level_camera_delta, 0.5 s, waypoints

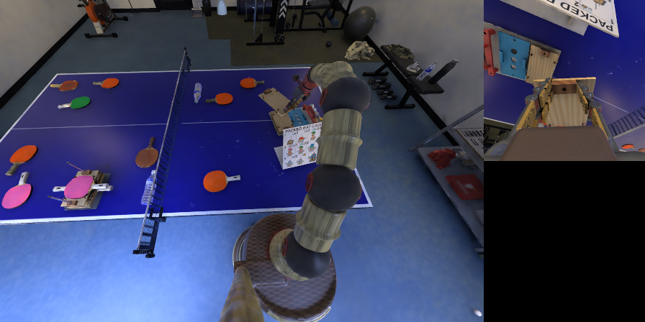R 298 712 787, -18 95 26, -81 0 -59, 49. Base. Head -3 60. Camera 1038, 0 87 49, 100 0 0

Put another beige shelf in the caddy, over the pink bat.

R426496458500436500491 B500500500
